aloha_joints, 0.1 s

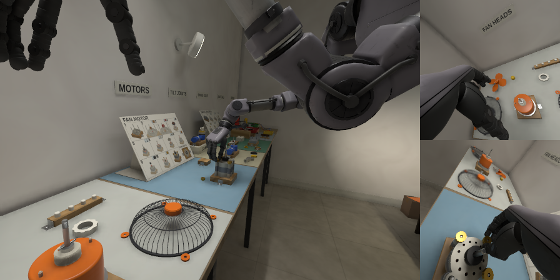R joints -15 52 99 75 -53 -45, 387 -456 106, -1 -1 -100, 75 67 -1, 11, tips 14 34 124, 22 62 125, 5 59 125, -12 41 58, -27 38 54. L joints 40 -20 98 -20 -101 -3, 602 157 394, 0 0 -100, -100 0 0, 96, tips 15 12 123, 26 -105 124, 5 -106 125, -16 -106 122, -40 -102 103. Torso joints 605. Base. Camera 468 399 360, -5 -98 -20, -100 4 5
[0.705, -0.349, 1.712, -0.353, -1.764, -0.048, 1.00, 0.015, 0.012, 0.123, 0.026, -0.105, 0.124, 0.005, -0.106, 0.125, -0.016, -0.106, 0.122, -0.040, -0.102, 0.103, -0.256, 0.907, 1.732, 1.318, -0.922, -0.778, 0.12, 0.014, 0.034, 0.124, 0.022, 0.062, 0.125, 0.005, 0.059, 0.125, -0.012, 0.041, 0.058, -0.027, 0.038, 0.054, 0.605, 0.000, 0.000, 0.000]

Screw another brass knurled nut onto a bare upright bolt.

[0.705, -0.348, 1.712, -0.355, -1.764, -0.049, 1.00, 0.015, 0.012, 0.123, 0.026, -0.105, 0.124, 0.005, -0.106, 0.125, -0.016, -0.106, 0.122, -0.040, -0.102, 0.103, -0.380, 0.846, 1.854, 0.872, -0.747, -0.139, 0.00, 0.017, 0.047, 0.119, 0.021, 0.055, 0.123, 0.005, 0.054, 0.123, -0.011, 0.041, 0.057, -0.027, 0.038, 0.053, 0.605, 0.000, 0.000, 0.000]
